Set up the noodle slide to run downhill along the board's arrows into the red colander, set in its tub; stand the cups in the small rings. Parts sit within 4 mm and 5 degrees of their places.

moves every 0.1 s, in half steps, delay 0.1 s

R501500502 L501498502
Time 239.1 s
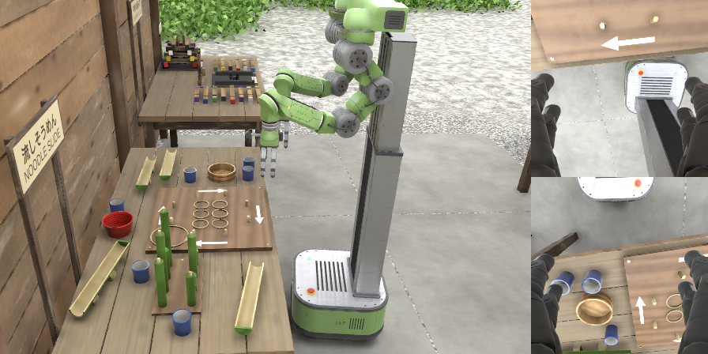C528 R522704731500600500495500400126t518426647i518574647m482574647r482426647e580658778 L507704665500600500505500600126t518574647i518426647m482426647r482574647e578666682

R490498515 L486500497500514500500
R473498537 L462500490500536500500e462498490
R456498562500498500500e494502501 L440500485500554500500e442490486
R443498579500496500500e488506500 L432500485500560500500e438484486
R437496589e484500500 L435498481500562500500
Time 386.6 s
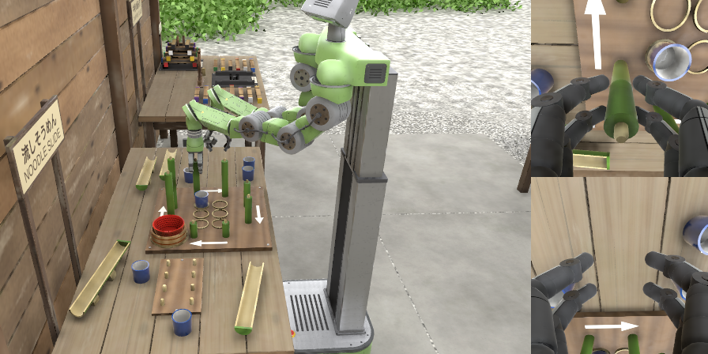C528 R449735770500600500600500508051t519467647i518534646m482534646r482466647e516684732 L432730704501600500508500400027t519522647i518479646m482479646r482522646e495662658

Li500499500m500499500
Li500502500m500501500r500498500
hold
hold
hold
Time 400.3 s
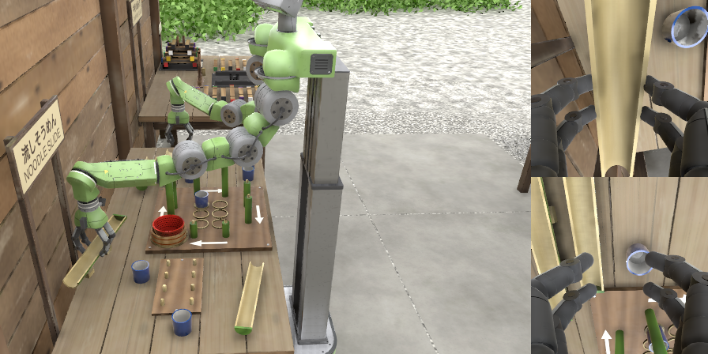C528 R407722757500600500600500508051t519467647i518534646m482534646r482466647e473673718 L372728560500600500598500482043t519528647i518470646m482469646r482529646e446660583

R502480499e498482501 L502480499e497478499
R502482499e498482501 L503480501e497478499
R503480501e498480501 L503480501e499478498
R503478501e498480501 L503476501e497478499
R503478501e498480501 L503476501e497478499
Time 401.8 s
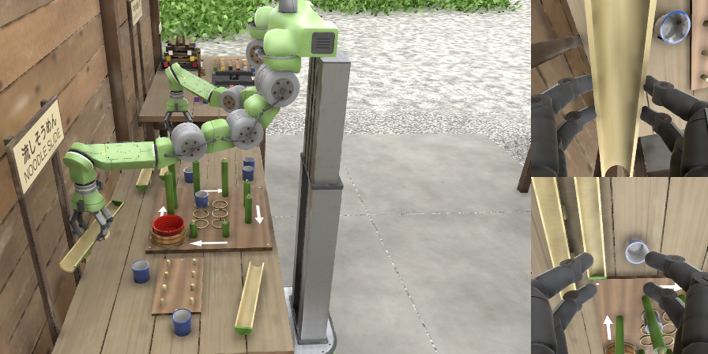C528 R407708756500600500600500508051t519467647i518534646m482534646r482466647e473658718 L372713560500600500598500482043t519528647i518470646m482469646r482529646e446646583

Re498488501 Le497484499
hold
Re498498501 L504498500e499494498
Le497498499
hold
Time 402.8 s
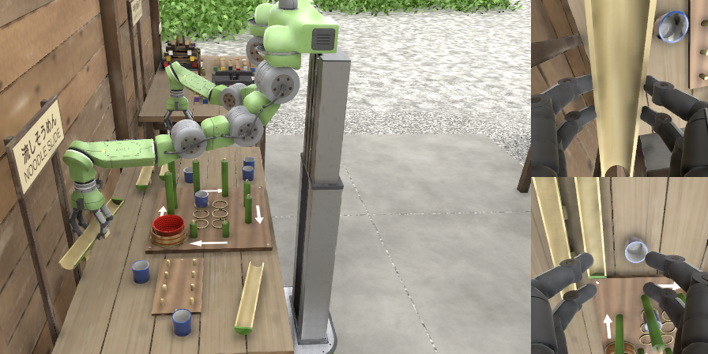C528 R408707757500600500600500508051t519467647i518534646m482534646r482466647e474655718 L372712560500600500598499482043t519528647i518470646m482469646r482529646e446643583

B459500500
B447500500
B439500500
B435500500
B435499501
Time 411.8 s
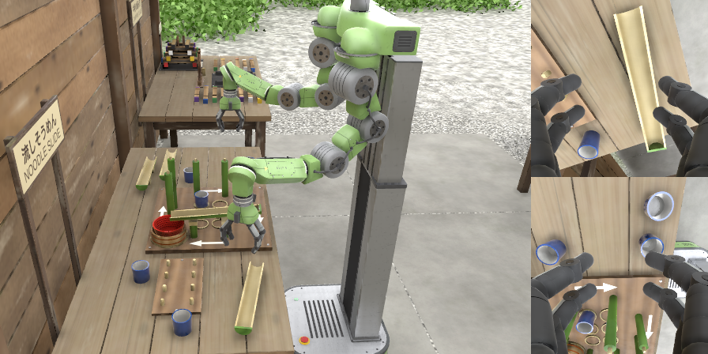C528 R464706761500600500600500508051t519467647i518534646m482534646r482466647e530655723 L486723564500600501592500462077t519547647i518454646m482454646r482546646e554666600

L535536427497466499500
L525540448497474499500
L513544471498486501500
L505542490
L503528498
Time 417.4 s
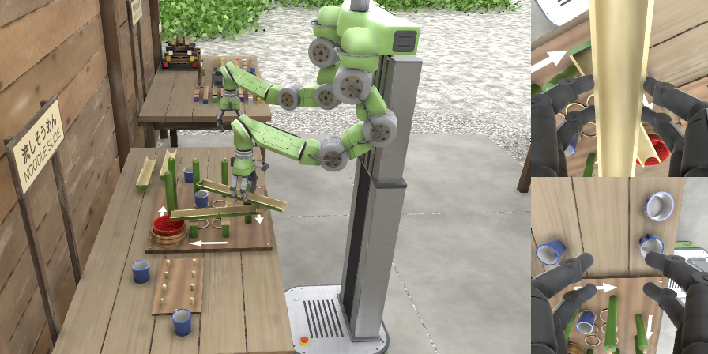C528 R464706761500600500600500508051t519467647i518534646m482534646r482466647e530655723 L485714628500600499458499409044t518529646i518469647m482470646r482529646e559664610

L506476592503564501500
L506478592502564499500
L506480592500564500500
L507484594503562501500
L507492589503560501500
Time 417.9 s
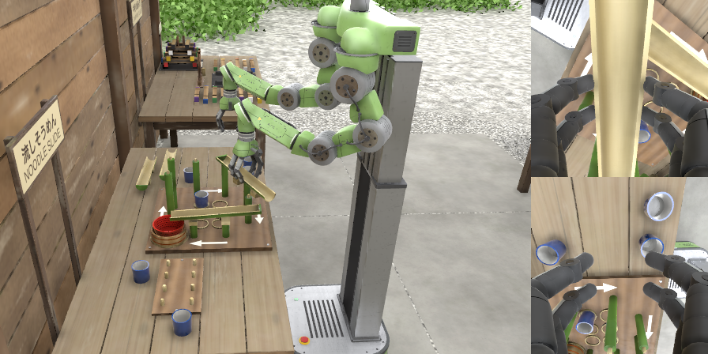C528 R464706761500600500600500508051t519467647i518534646m482534646r482466647e530655723 L486708650500600499419500442044t518529646i518469647m482470646r482529646e552662616

L507500582502556499500
L507512566500546500500
L506526548503534501500
L504538526503520501500
L502538508
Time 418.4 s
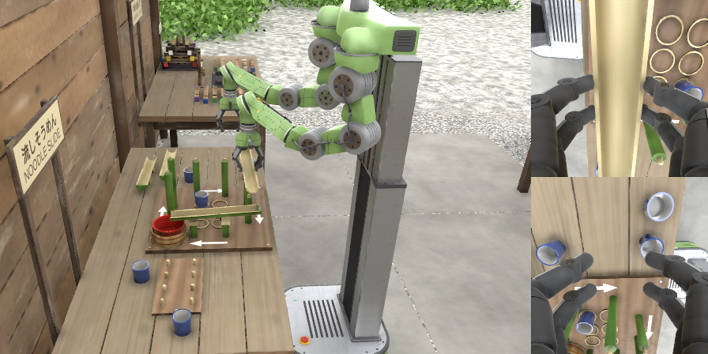C528 R464707762500600500600500508051t519467647i518534646m482534646r482466647e530655723 L487709670500600499401500486044t518529646i518469647m482470646r482529646e546663625

L502526499
hold
hold
hold
hold
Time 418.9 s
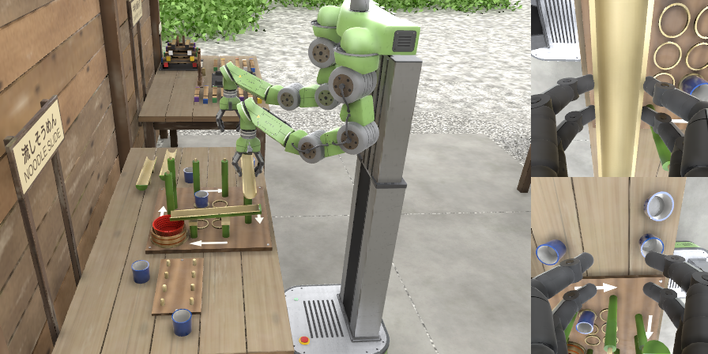C528 R464706761500600500600500508051t519467647i518534646m482534646r482466647e530655723 L487716673500600500400500492044t518529646i518469647m482470646r482529646e546666625

hold
L504498495
hold
hold
L502498499
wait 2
L502506499
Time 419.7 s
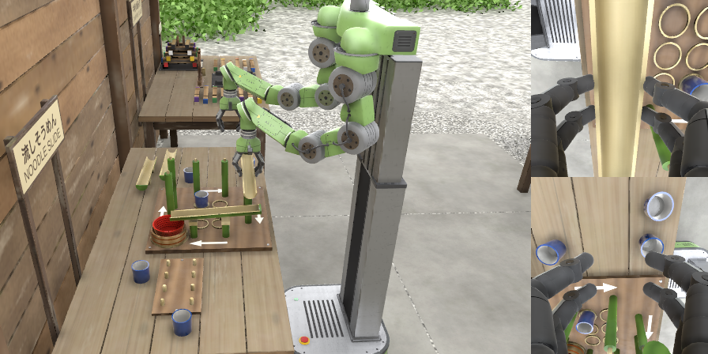C528 R464706761500600500600500508051t519467647i518534646m482534646r482466647e530655723 L487716673500600500400500492044t518529646i518469647m482470646r482529646e546666625

L501516497
L501520497
L502516496
L502514499
L503514498
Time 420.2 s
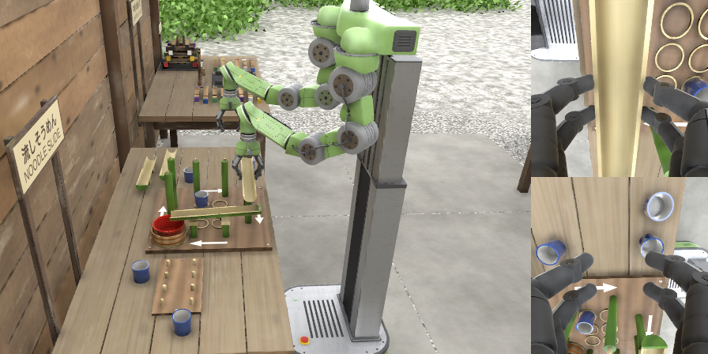C528 R464707761500600500600500508051t519467647i518534646m482534646r482466647e530655723 L487719673500600500400500492044t518529646i518469647m482470646r482529646e546667624

L503512498
L502508499
L502504499
hold
L502500496
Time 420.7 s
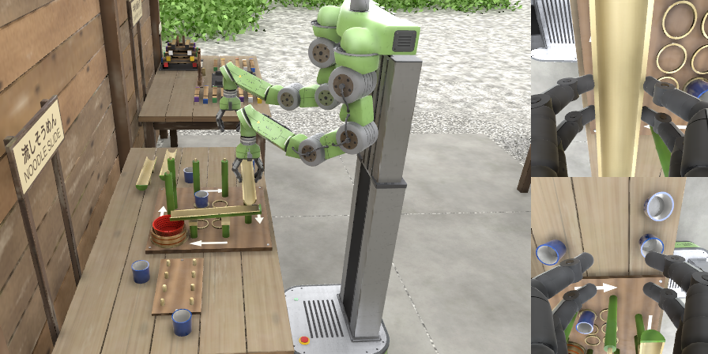C528 R464706761500600500600500508051t519467647i518534646m482534646r482466647e530655723 L487722673500600500400500492044t518529646i518469647m482470646r482529646e547668624

hold
Lt500492498i500511497m500511497r500489497
Lt500497499i500504499m500504499r500496499
Lt500501500i500499500m500499500r500501500
Lt500501500i500499500m500499500r500501500
Lt500502500i500498500m500498500r500502500
Lt500502500i500498500m500498500r500502500
Lt500506500i500495500m500495500r500507500
Lt500507500i500494500m500494500r500508500
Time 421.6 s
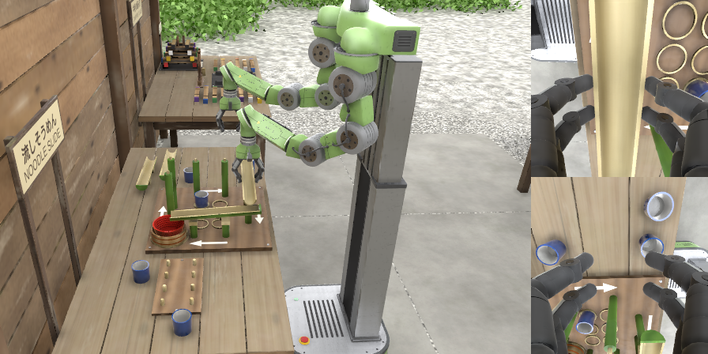C528 R464707761500600500600500508051t519467647i518534646m482534646r482466647e530655723 L487723672500600500400500492049t518532646i518467646m482467646r482531646e547668624

hold
hold
Li500499500
hold
hold
R499504475t500494500i500506500m500505500r500495500 L502474499
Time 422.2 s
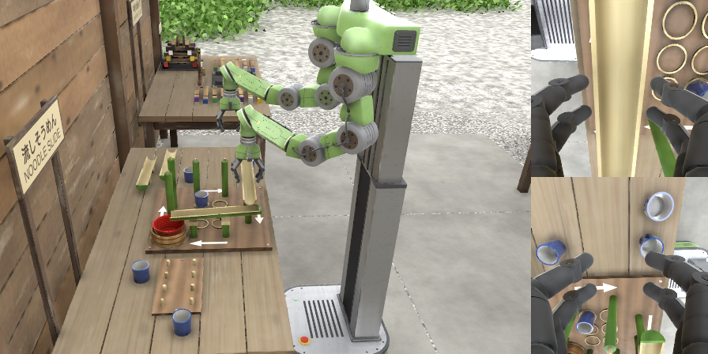C528 R464707761500600500600500508051t519467647i518534646m482534646r482466647e530655723 L487722672500600500400500492061t518539646i518461646m482461646r482539646e547668624

R496512447t500488500i500511500m500511500r500489500 L502448496
R493518422t500488500i500512500m500512500r500488500 L500440484500498500500
R491522412m500509500 L499452468502494499500
R491520415 L497466441500490500500
R491518424 L494478420500488500500
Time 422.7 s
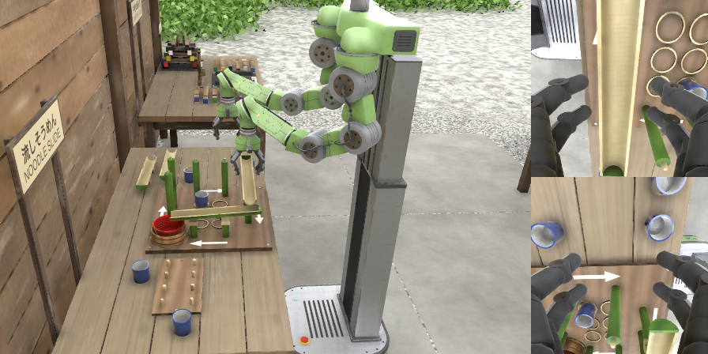C528 R463710748500600500600500508075t519454647i518545646m482545646r482455647e533658717 L487713670500600501400500490062t518539646i518461646m482461646r482539646e547665623

R492514440 L491490400500484500500
R495512454 L491500389500482500500
R498506473 L493508383497480499500
L491512384497482499500
L491514384497482499500
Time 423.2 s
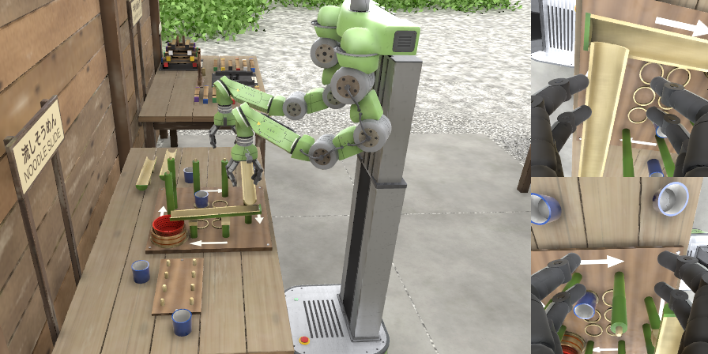C528 R461714734500600500600500508077t519454647i518546646m482547646r482454647e534661713 L484710645500600501403500476062t518539646i518461646m482461646r482539646e553665614

L490516382498480501500
L493516383498480501500
L493516383498480501500
Re498498501 L494516382497482499500e498516485
Re498496501 L497514383497480499500e493516485
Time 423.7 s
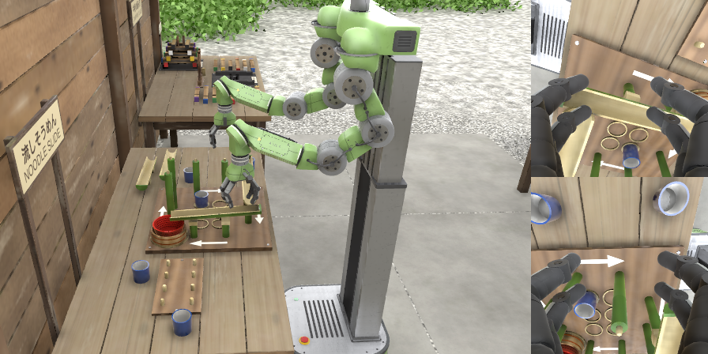C528 R461714734500600500600500508077t519454647i518546646m482547646r482454647e534661713 L482714615500600501408501460062t518539646i518461646m482461646r482539646e557668608

L501512382498480501500
L507510384498480501500
L516508383498480501500
L527504386497480499500
L538500388497480499500
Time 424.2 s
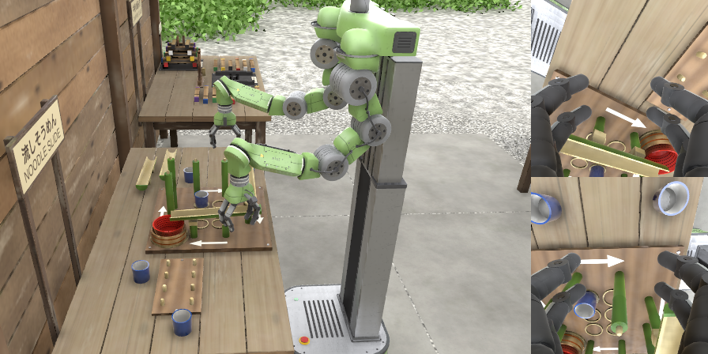C528 R461714734500600500600500508077t519454647i518546646m482547646r482454647e534661713 L484718582500600502418501443062t518539646i518461646m482461646r482539646e556670604

L547496392497480499500
L554494395498480501500
L560492398498480501500
L565488402497480499500
L569486405497480499500
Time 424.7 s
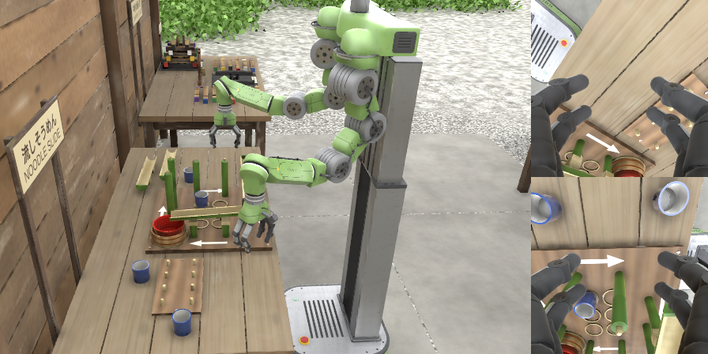C528 R461714734500600500600500508077t519454647i518546646m482547646r482454647e534661713 L495717558500600502428501431062t518539646i518461646m482461646r482539646e557670600

L575484411497480499500
L576482417497480499500
L572482429497482499500
L564484440497484499500
L552486455499488498500
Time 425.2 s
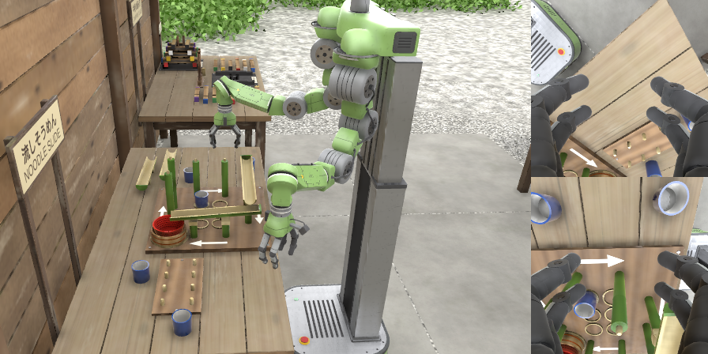C528 R461714734500600500600500508077t519454647i518546646m482547646r482454647e534661713 L515713535499600501442500418062t518539646i518461646m482461646r482539646e559669595

L540488466499492498500
L524494481499496498500
hold
hold
hold
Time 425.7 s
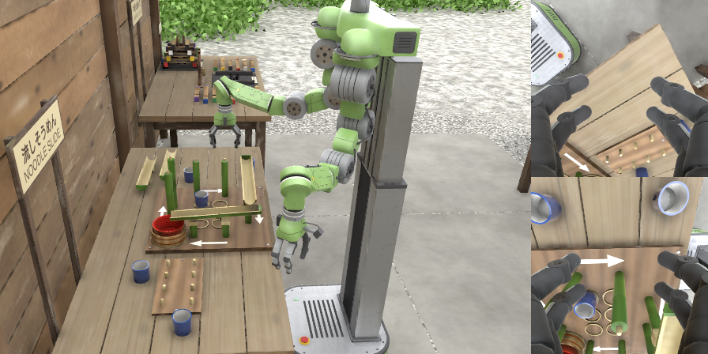C528 R461714734500600500600500508077t519454647i518546646m482547646r482454647e534661713 L522711528500600500447500415062t518539646i518461646m482461646r482539646e559668593

L501498502
hold
B503496500
B509489500
B517479500
B524471500
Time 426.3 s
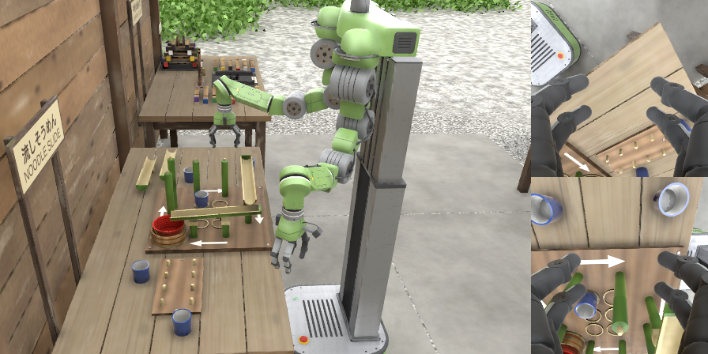C528 R460713735500600500600500508077t519454647i518546646m482547646r482454647e533661715 L521712529500600501447501415062t518539646i518461646m482461646r482539646e558668594

B530464500
B535458500
B540452500
B543448500
B544446500
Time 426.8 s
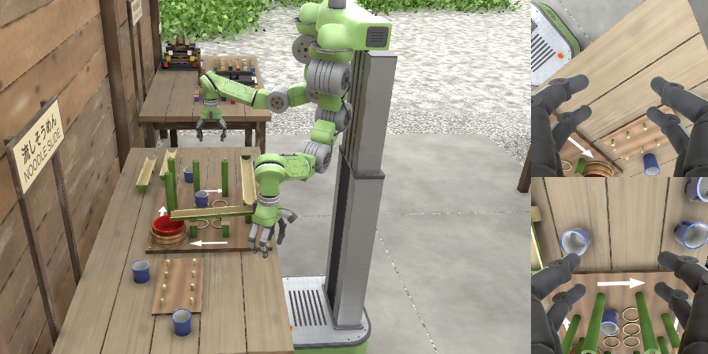C528 R442714753500600500600500508077t519454647i518546646m482547646r482454647e515661732 L503711548500600500447500415062t518539646i518461646m482461646r482539646e540668612

B545446500
B545446500
B544447500
B541450500
B537455500
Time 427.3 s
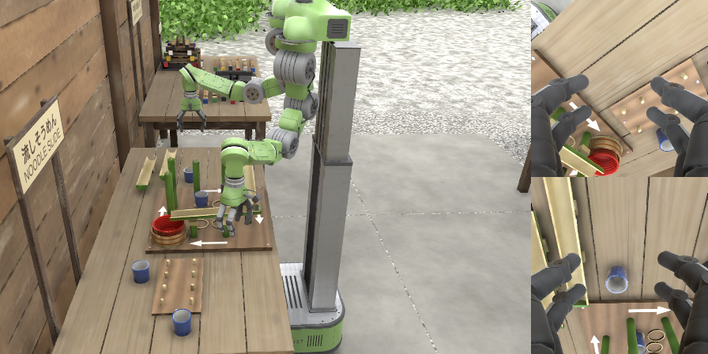C528 R419714776500600500600500508077t519454647i518546646m482547646r482454647e490661758 L480711571500600500447500415062t518539646i518461646m482461646r482539646e515668638

B532461500
B527468500
B521476500
B514484500
B506492500
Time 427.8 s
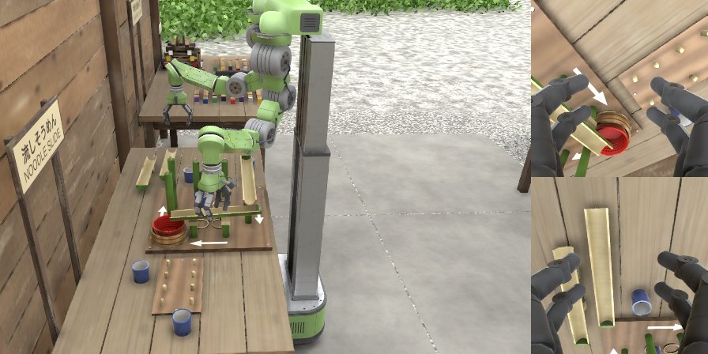C528 R399714797500600500600500508077t519454647i518546646m482547646r482454647e473661775 L460711592500600500447500415062t518539646i518461646m482461646r482539646e498668655

hold
hold
hold
hold
hold
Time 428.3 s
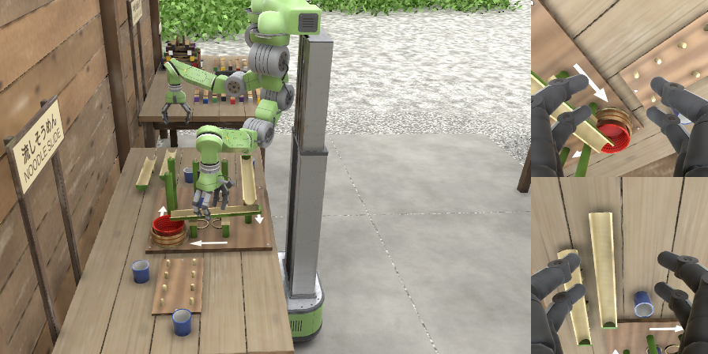C528 R398714798500600500600500508077t519454647i518546646m482547646r482454647e472661777 L460711593500600500447500415062t518539646i518461646m482461646r482539646e496668657

hold
hold
hold
hold
hold
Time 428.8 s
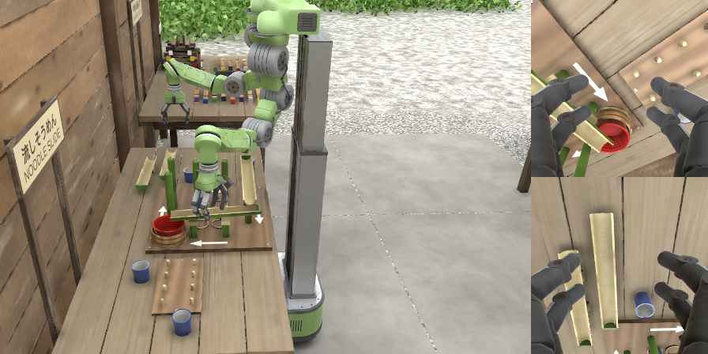C528 R397714798500600500600500508077t519454647i518546646m482547646r482454647e471661777 L459711593500600500447500415062t518539646i518461646m482461646r482539646e496668657

R497508479
R488520456
R480532435
R478540425
R480546421
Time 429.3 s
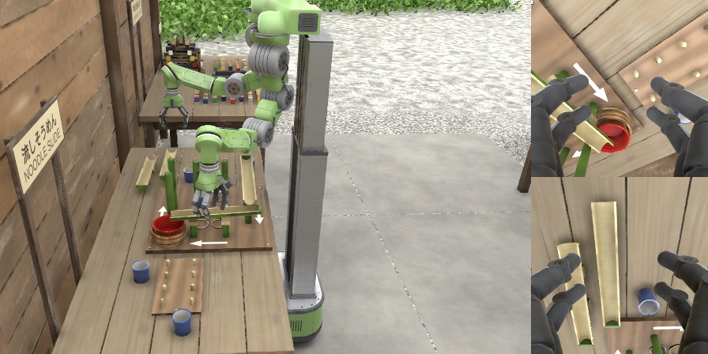C528 R395718791500600500600500508077t519454647i518546646m482547646r482454647e470663775 L459711593500600500447500415062t518539646i518461646m482461646r482539646e496668657

R482548427
R485550441
R490552460
R495548480
R499540494
